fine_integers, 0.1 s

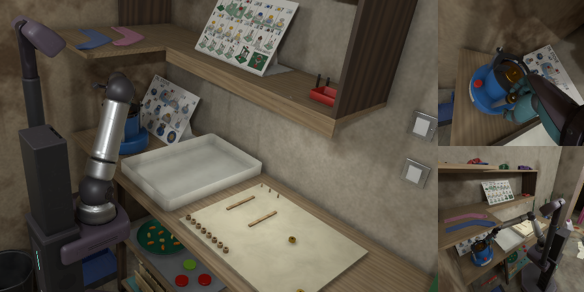R 413 482 221, 0 0 -100, 60 80 0, 25, tips 15 20 124, 15 78 126, 6 44 74, -10 40 66, -21 39 59. Base. Camera -427 -1093 1008, 61 64 -46, 75 -66 9
41301,48250,22113,9864,29803,-39,2547,1473,2007,12444,1453,7753,12586,646,4355,7384,-953,3992,6586,-2094,3913,5949,0,0,0

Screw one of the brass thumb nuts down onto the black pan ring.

42221,47789,22112,9928,29765,-53,2456,1497,2075,12443,1353,7453,12486,644,4343,7358,-958,4003,6596,-2072,3903,5945,1,-10,-2
